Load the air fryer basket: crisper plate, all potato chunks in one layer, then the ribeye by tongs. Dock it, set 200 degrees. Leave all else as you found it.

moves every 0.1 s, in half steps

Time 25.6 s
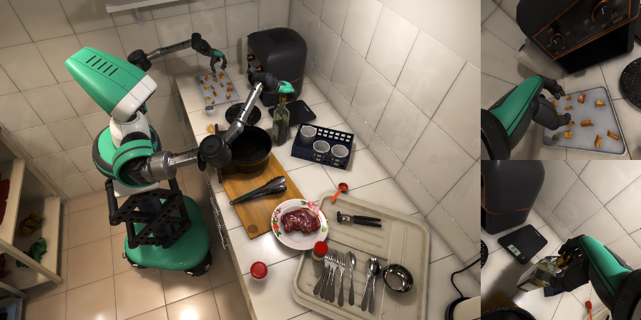C550 R541712512511599508580486559054t515512624i521581626m504581626r487582622l473584609e475695424 L463736612500600500423500436040t515481624i524426625m507426625r490460566l478461560e363714598

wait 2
R500498498
hold
R500484500
R500464500
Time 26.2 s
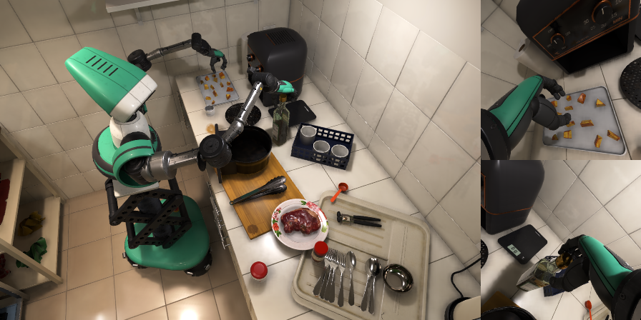C550 R541711512511599508580486559054t515512624i521581626m504581626r487582622l473584609e475695425 L463736612500600500423500436040t515481624i524426625m507426625r490460566l478461560e363714598

R500440500
R500422500
R499416488502502504500e482460526
R499428462507508509500e486462499
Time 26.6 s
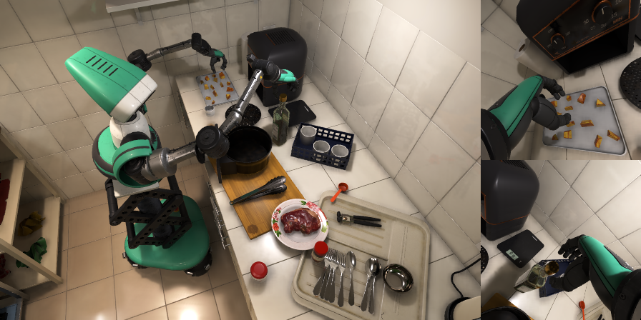C550 R541699512511599509580486559054t515512624i521581626m504581626r487582622l473584609e472688430 L463736612500600500423500436040t515481624i524426625m507426625r490460566l478461560e363714598

R503456432509514515500
R505488407514520521500
R504510395516522525500 L507500487500502500500
R501518390516524527500 L518506472500504500500
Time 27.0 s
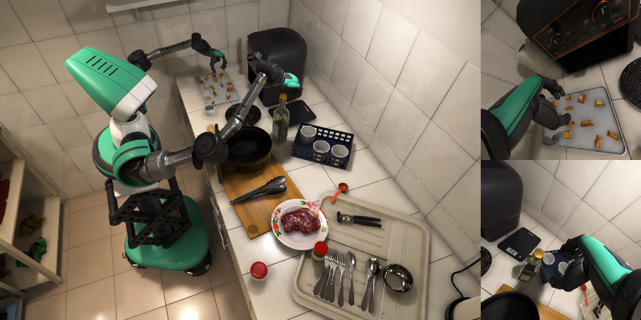C550 R541692494498598518588493547054t515512624i521581626m504581626r487582622l473584609e472688418 L463737611500600500423500436040t515481624i524426625m507426625r490460566l478461560e363714598

R499518390516524527500 L531512455500504500500
R497520388514526525500e489522415 L539518439500506500500e536498497
R493520386510526523500e483518417 L548522426500508500500
R489520385508528521500e478518420 L552522420500508500500
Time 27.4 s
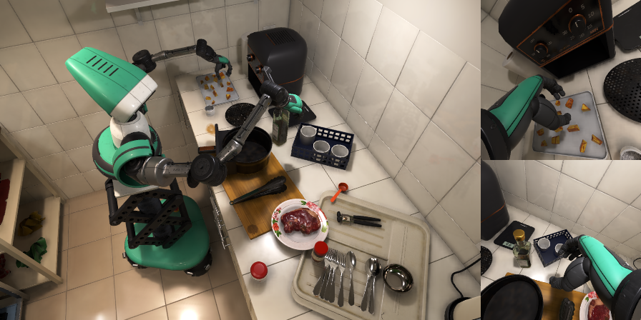C550 R540696471485594530596506529054t515512624i521581626m504581626r487582622l473584609e470693399 L471740599500600500420500440040t515481624i524426625m507426625r490460566l478461560e370714597

R487518385507528517500 L555524415500508500500
R483518385503528514500 L555524415500508500500
R479518387501530512500 L555522415500508500500
R477516389499530510500 L553524415500510498500e563504479
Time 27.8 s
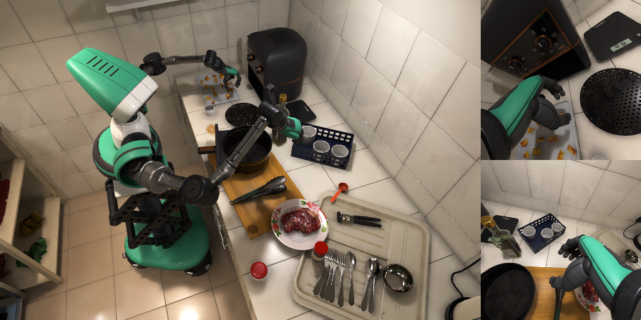C550 R536700447483591537598515508054t515512624i521581626m504581626r487582622l473584609e464698382 L484745581499600500417499444040t515481624i524426625m507426625r490460566l478461560e384717594

R473516390495530508500 L554526417500510498500
R469516390491530507500 L552530422500508498500
R467518392488530505500 L541546437500506500500
R466516396484530503500 L525558462
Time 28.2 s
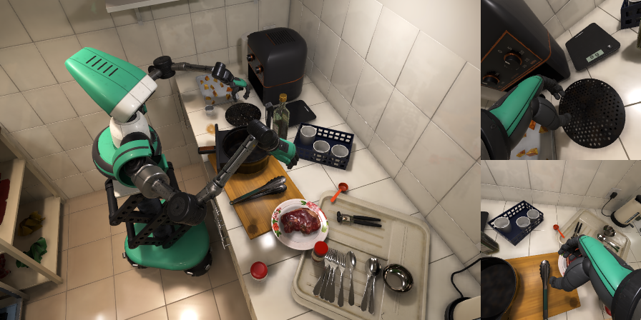C550 R530704424487592536597520485054t515512624i521581626m504581626r488582622l473584609e454702370 L494752565500600500414500450040t515481624i524426625m507426625r490460566l478461560e397719589

R462518399480528500500 L511562483
R458518401476528498500 L502554496
R456516405474528498500 L498534500
R457516411472526498500 L498514500
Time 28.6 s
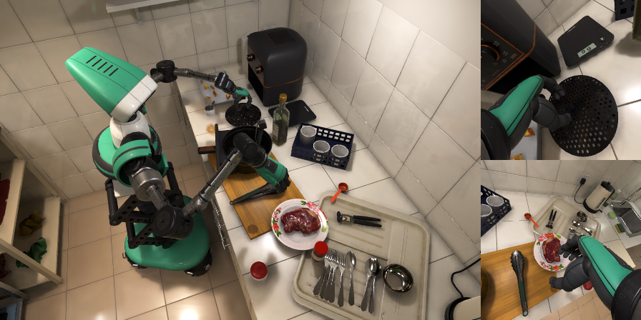C550 R522708402495597524591514462054t515512624i521581626m504581626r488582622l473584609e444707361 L496763563500600500413500450040t515481624i524426625m507426625r490460566l478461560e398723588

R459518419470524496500
R462516427472522496500
R469512440476518498500
R476510456482514499500
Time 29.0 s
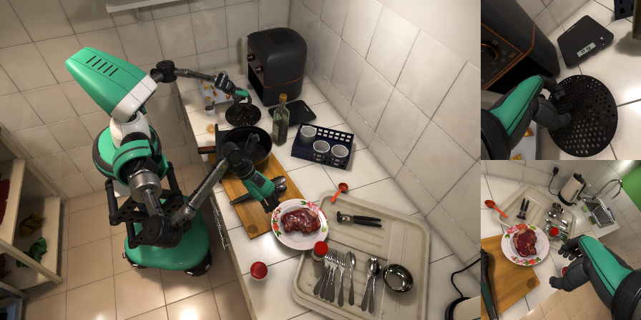C550 R515712385500600505584503446054t515512624i521581626m504581626r488582622l473584609e436711356 L496764563500600500413500450040t515481624i524426625m507426625r490460566l478461560e398724588

R486506473488508499500
R495502486
hold
R500500500
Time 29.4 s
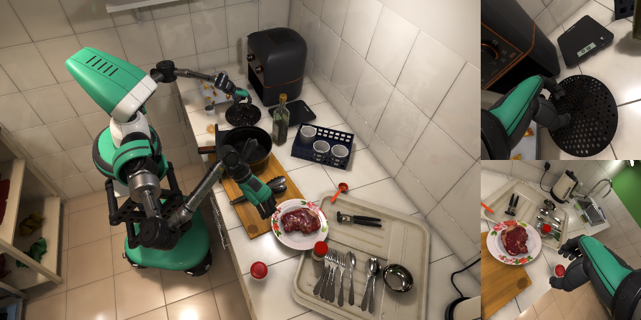C550 R513713381501600500582500442054t515512624i521581626m504581626r488582622l473584609e434712355 L496764563500600500413500450040t515481624i524426625m507426625r490460566l478461560e398724588

hold
hold
hold
L502516496t500499500e500500500
L504534494t500491499i500504500m499504500r500500499l500500499e502506498
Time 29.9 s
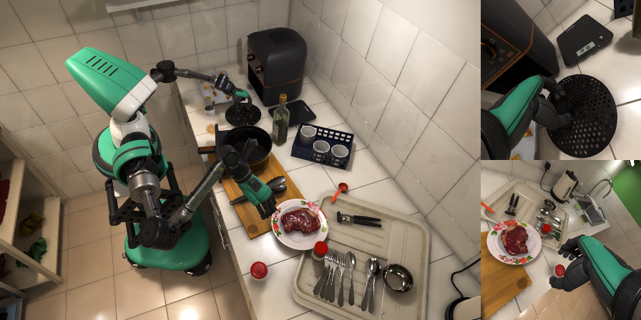C550 R513713382500600500582500443054t515512624i521581626m504581626r488582622l473584609e434712355 L496766563500600500413500450039t515480624i524426625m507426625r490460566l478461560e398724588

L502540494t500498500i500502500m500502500r500501500l501500500
L500536498t500494500i500503500m500503500r500500499
L500520500t501485497i499508499m500508498r500500498l500500498
L500506500t500497500i500502500m500502500r500499500l500500499
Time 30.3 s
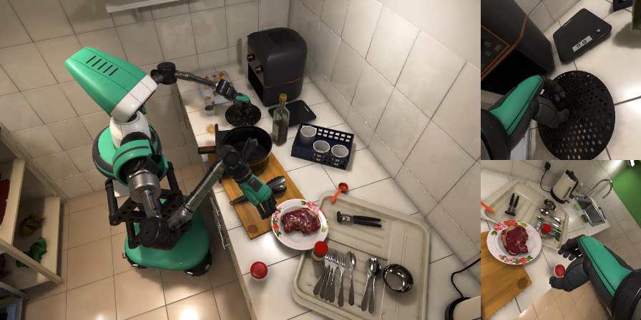C550 R513713382500600500582500443054t515512624i521581626m504581626r488582622l473584609e434712355 L496772562500600500413500450021t516469623i523432625m506433624r490460565l479461558e398726588

Lt500506501i500498501m500498501r500500501l500500501
Lt499511502i501495501
Lt500506501i501495501l500500501
L500506500t500503500i501495500m500498500
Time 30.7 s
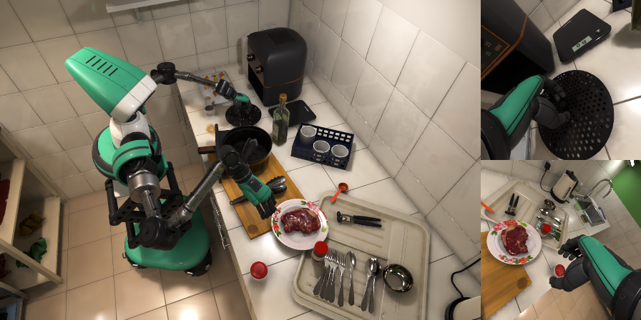C550 R513713381500600500582500443054t515512624i521581626m504581626r488582622l473584609e434712355 L496772562500600500413500450032t515477625i524430625m506430625r490460566l479461560e398726588

L500508500
hold
Li500497501
hold
Lm500499501
Lt500498500i500500501m500502500
L500504500t500496500i500504500m500505500
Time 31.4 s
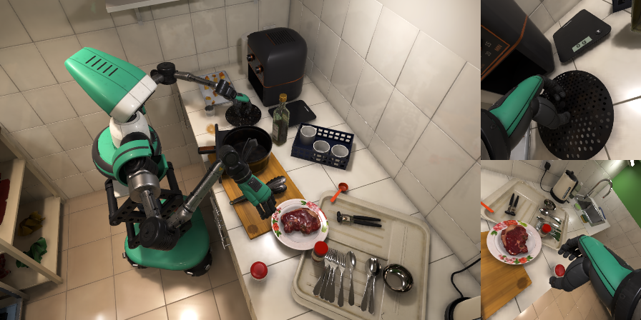C550 R513713381500600500582500443054t515512624i521581626m504581626r488582622l473584609e434712355 L496772562501600500413501450034t515478624i524429625m506429625r490460566l478461560e398726588

L498502500i500505500
L498502500t500496500i500506500m500505500
Lt500496500i500506500m500505500
Li500506500m500505500
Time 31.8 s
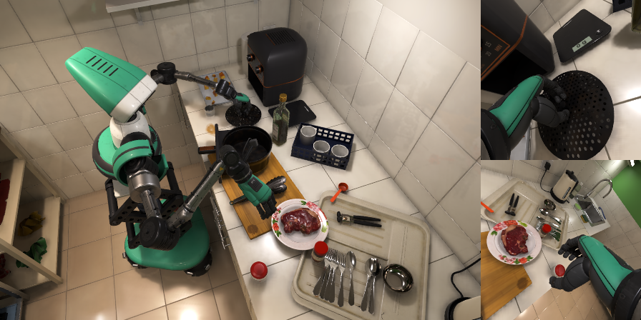C550 R513713382500600500582500443054t515512624i521581626m504581626r488582622l473584609e434712355 L496772562500600500413500450021t515472624i524435626m506436625r490460566l478461560e398726588

Lt500496500i500507499m500505500
L500502500t500496500i500507499m500505500
Li500506500m500505500
Lt500496500i500504500m500504500
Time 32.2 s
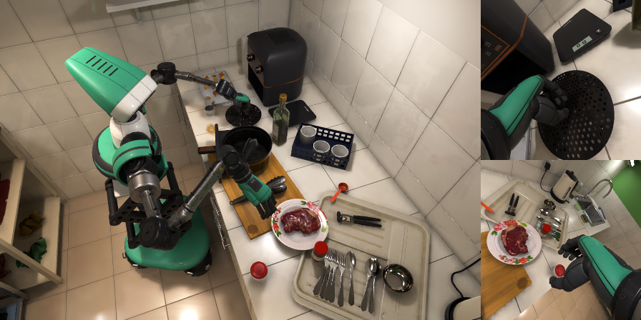C550 R513713382500600500582500443054t515512624i521581626m504581626r488582622l473584609e434712355 L496772562500600500413500450012t515469624i524441626m506441626r490460566l478461560e398726588

Lt500495499i499502499m500502499
Lt502482494i498507497m499507496r500500498l500500498
L498498500t503471488i497513494m499513493r500500497l501500497
L500484500t504469485i497516493m499515492r500500497
L500464500t504469486i497517493m499516492r500500497l501499497
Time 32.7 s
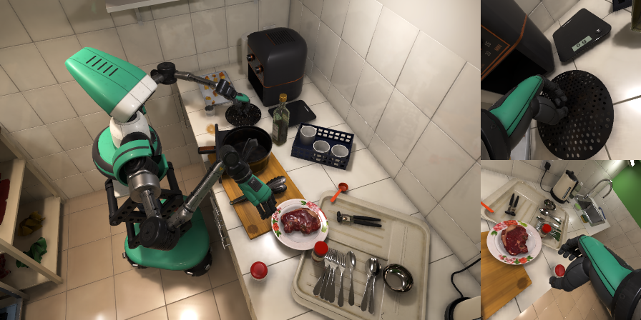C550 R513713382500600500582500443054t515512624i521581626m504581626r488582622l473584609e434712355 L496771562500600500413500450008t515465624i524442625m506443625r490460563l479461557e398726588

L500442500r500500497
L500424500r500500497l501500498
L500406500t504471487m500514493r500500497l500500498e508462499
L500394498500502500500e510454497
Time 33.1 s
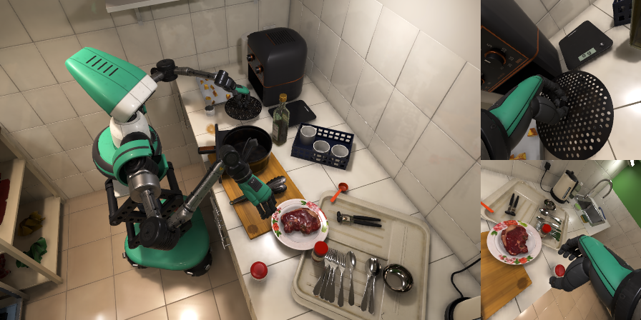C550 R513713382500600500582500443054t515512624i521581626m504581626r488582622l473584609e434712355 L496756562500600500414500450007t515465624i524442625m505444625r490460560l479460554e399720588

L499390492t503473488m500512494r500499497l500500498e515454493
L496398476500504500500t502474488i497515494l500499498e515460491
L490426445500508500500t502475489i497514494m499511494
L485454415500514500500r499499499l500499499
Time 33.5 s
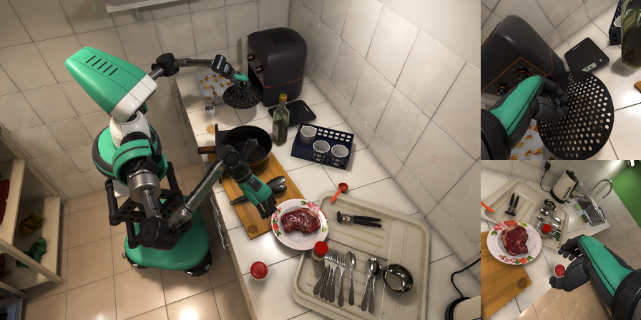C550 R513713382500600500582500443054t515512624i521581626m504581626r488582622l473584609e434711355 L495736557500600500412500453007t515465624i525442625m506444625r491459557l479459552e402712586

L484480399500516500500t502476490l500499499
L486492395500516500500
L492498394500516502500r500498499e540494469
L498498396500514500500e543488462
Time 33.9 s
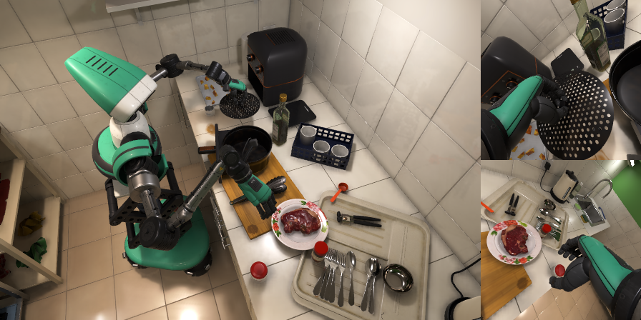C550 R513713382500600500582500443054t515512624i521581626m504581626r488582622l473584609e434712355 L493733535500600500407500464007t515465623i525442625m505444625r490458556l478458551e409711581

L504500401500512500500e545490458
L508500405500512500500e546494452
L515500407500512500500e546496448
L517496408500510500500e544490442
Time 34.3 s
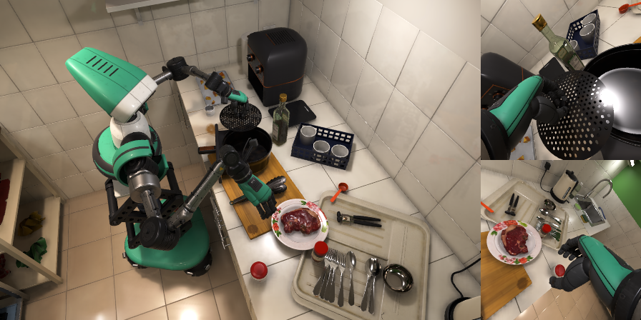C550 R513713382500600500582500442054t515512624i521581626m504581626r488582622l473584609e434712355 L494733516500600501404500471007t515465623i525442625m505444625r490457556l478458551e419709571

L519498410498510500500e540492443
L519498412498510498500e537488439
L519502414500510500500
L518498418500508500500
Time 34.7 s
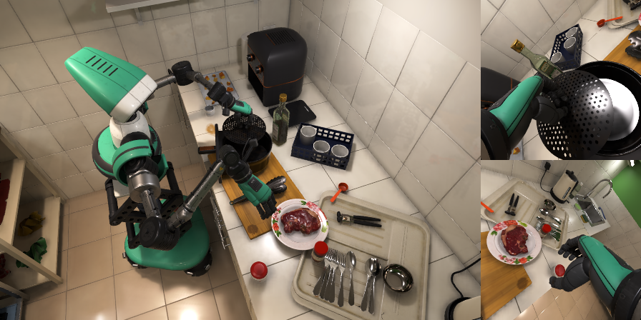C550 R513713382500600500582500443054t515512624i521581626m504581626r488582622l473584609e434711355 L499733495499600500402499479007t515465623i525442625m505444625r490457556l478458551e428707557

L513498433500508498500
L510498451
L506498473t503476490i496515494
L501498492498502500500
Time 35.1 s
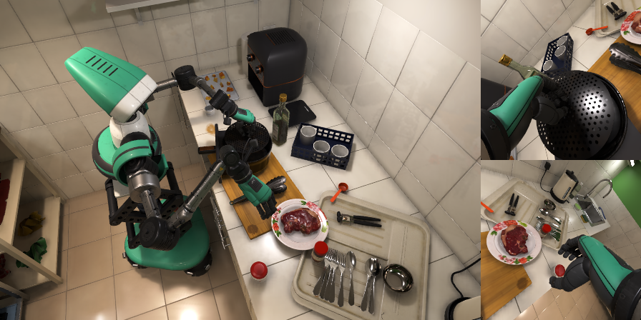C550 R513713381500600500582500443054t515512624i521581626m504581626r488582622l473584609e434711355 L502734484500600501402500482007t515465623i525442625m505444625r490457556l478458551e431706549

hold
hold
hold
hold
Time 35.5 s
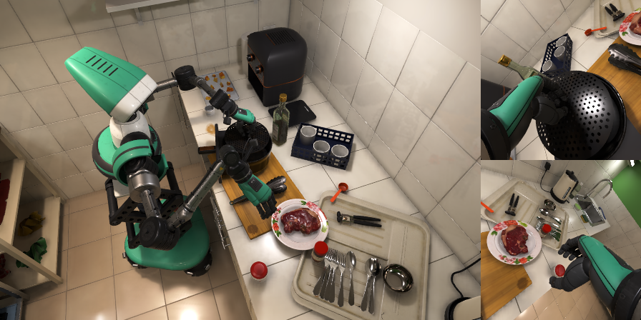C550 R513713382500600500582500443054t515512624i521581626m504581626r488582622l473584609e434711355 L502733484500600500401500483007t515465623i524442625m505444625r490457556l478458551e431706549

L498516498
L500536498
L500554498
L500562498
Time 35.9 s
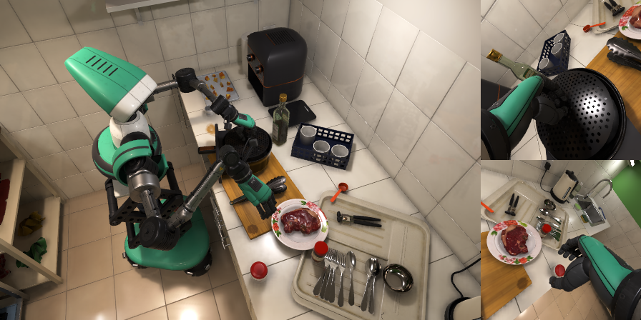C550 R513713382500600500582500443054t515512624i521581626m504581626r488582622l473584609e434711355 L502742484500600500401500483007t515465623i524442625m505444625r490457556l478458551e431710549

L498566498i497516493e499526508
L498568500e499524508
L498568500
L500564500
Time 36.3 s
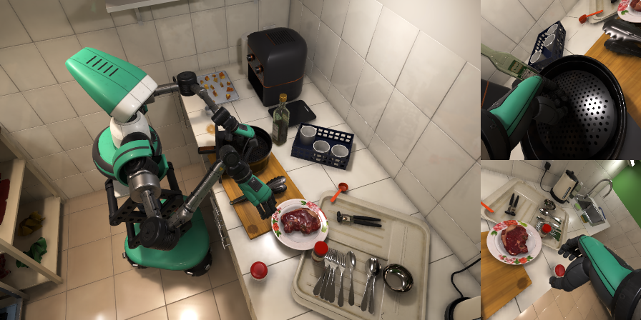C550 R513713382500600500582500443054t515512624i521581626m504581626r488582622l473584609e434712355 L502757483500600500401500483006t514465623i525442625m505444625r490457556l478458551e431716551

L500552500
L498542500
L498532500
L498526500
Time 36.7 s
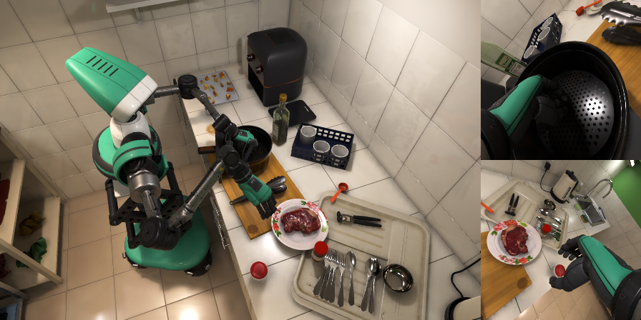C550 R513713382500600500582500443054t515512624i521581626m504581626r488582622l473584609e434712355 L502765484500600500401500483006t514465623i525442625m505444625r490457556l478458551e431721551

L500514500i495516493m501510495
hold
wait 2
L498504500t502487496i499508498m499505498
Lt500499500i501500500m499500500
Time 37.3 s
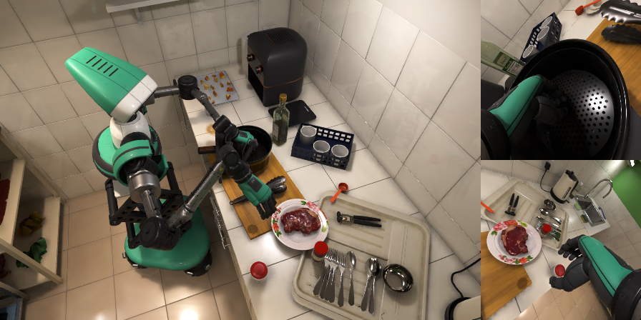C550 R513713382500600500582500443054t515512624i521581626m504581626r488582622l473584609e434712355 L502766483500600500401500483008t514466624i523442625m506444625r490457556l478458551e431722551

Lt500501500i500499500m500499500
L500504500t500501500i500498500m501498500
Lt500502500i499498500m501498500
Lt500503500i499497500m501497500
Lt501509500i500490500m500488500r500502504l500501503
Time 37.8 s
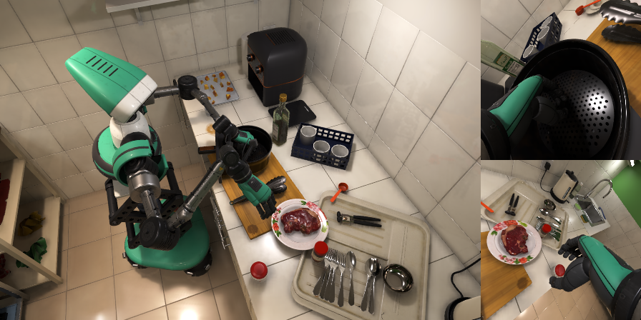C550 R513713382500600500582500443054t515512624i521581626m504581626r488582622l473584609e434712355 L502766483500600500401500483012t514468624i523440625m506441625r490457556l478458551e431722551

Lt501512500i500486500m500485500r500501503
Lt501512500i500486500m500486500r500502507l501502506
Lt501509500i500490500m500491500
Lt501502501i501496501m500497501r500501506l501501505
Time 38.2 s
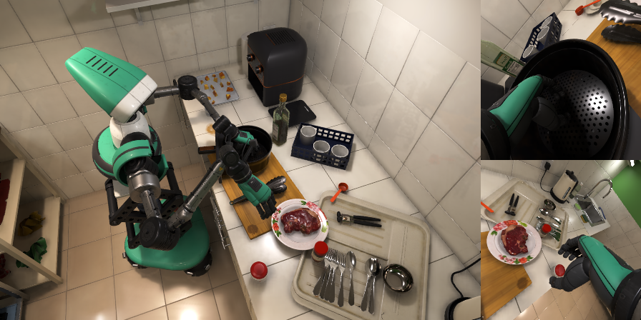C550 R513713381500600500582500443054t515512624i521581626m504581626r488582622l473584609e434712355 L502767483500600500401500483037t515479624i523427624m507427624r490459562l479460556e431722551

Lt500493500i501500501m500501500
Lt501481497i500507500m500507499r500500499l500499500
Lt502470492i499513498m499513497r500500497l500500497
L498492500t503470489i498516496m499514495l501500497
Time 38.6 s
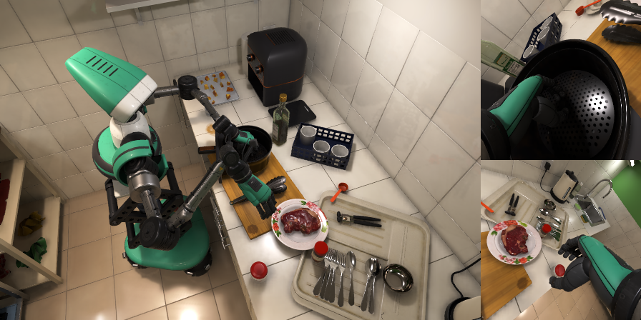C550 R513713382500600500582500443054t515512624i521581626m504581626r488582622l473584609e434712355 L502767483500600500401500483018t516465622i523431624m506433623r490460564l479460558e431722551

L498470500t502483494i499509498m500508498r500500497l501500498
L500440500t500494499i500505499m500504500r500500497l501499498e502466498
L500416500t499500501i500503500m500502501l500500498
L498402504t499503501i500501500m500500501r500500497l500500498
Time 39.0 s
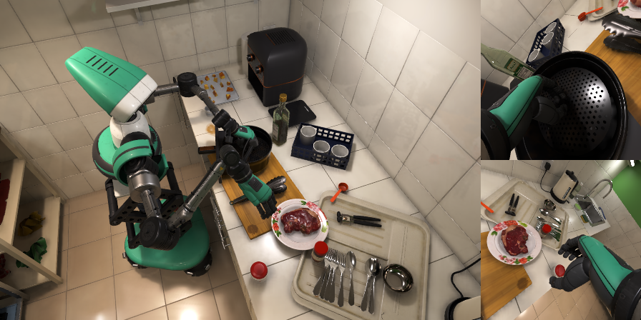C550 R513713382500600500582500443054t515512624i521581626m504581626r488582622l473584609e434711355 L502756484500600500401500483011t516461622i523435624m506436624r490460560l479460555e431716551

L497398508t500501501i500501500m500501500l500500498
L490410531500498500500t500501501r500499498l500499498
L479440562500496500500t499512502i500497501m500496501r500500504l500501503e478472548
L469468587500496500500t499514502i500494501m500494501l500501504
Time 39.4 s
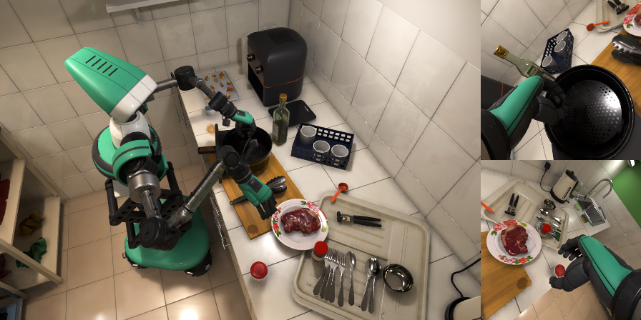C550 R513713381500600500582500443054t515512624i521581626m504581626r488582622l473584609e434711355 L500738490500600500402500482015t515465623i523435624m506435624r490460559l479460553e429709555

L466490599500496500500
L464502601500494502500r500500502l500500502
L464508601502494502500r500500502l500500502
L464506599502496502500r500500502e438508573
